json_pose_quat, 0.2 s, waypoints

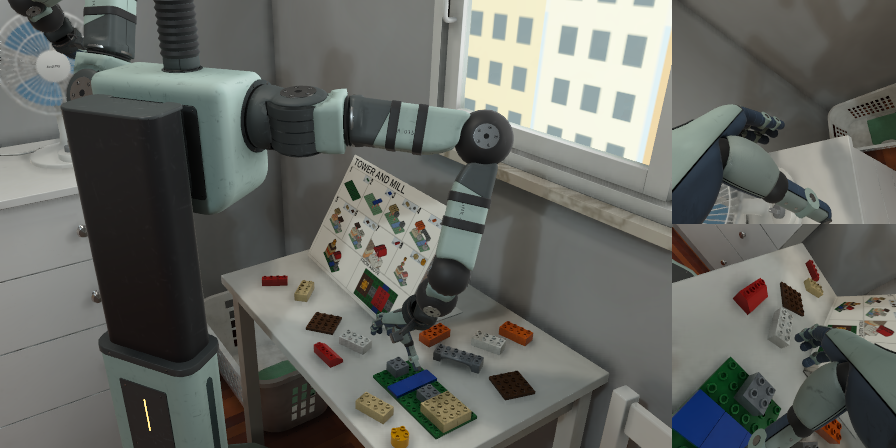R 124 -374 54, 1 -1 -100, 56 83 0, 81, tips 12 -27 93, 18 106 93, 3 105 94, -11 91 97. L 276 427 466, 0 0 -100, -100 0 0, 81, tips 13 10 103, 18 -89 104, 3 -90 105, -11 -90 102. Base. Camera -792 -671 792, 82 38 -43, 41 -91 -1
{"right": {"position": [0.124, -0.374, 0.054], "rotation": [0.006, 0.296, 0.955, -0.002], "gripper": 0.081, "thumb": [0.012, -0.027, 0.093], "index": [0.018, 0.106, 0.093], "middle": [0.003, 0.105, 0.094], "ring": [-0.011, 0.091, 0.097]}, "left": {"position": [0.276, 0.427, 0.466], "rotation": [0.001, 0.707, -0.707, 0.000], "gripper": 0.081, "thumb": [0.013, 0.010, 0.103], "index": [0.018, -0.089, 0.104], "middle": [0.003, -0.090, 0.105], "ring": [-0.011, -0.090, 0.102]}, "base": [0.000, 0.000, 0.000]}

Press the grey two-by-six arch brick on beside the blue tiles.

{"right": {"position": [0.124, -0.374, 0.053], "thumb": [0.013, -0.031, 0.089], "index": [0.018, 0.110, 0.090], "middle": [0.003, 0.110, 0.091], "ring": [-0.010, 0.108, 0.089]}}
